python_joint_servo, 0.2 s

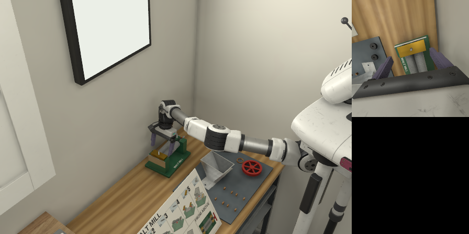R joints -48 98 110 63 86 82 63, 846 257 145, -5 23 -97, 97 24 0, 97. Torso joints 677. Base. Camera -269 1091 1432, 61 -50 -62, -63 -78 1
arm.servo_j([-0.833, 1.714, 1.921, 1.092, 1.494, 1.437, 1.092])
arm.gripper.move(0.097)
torso.move(0.677)
base.move(0.000, 0.000, 0.000)

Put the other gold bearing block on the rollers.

arm.servo_j([-0.873, 1.763, 1.881, 1.229, 1.477, 1.435, 1.151])
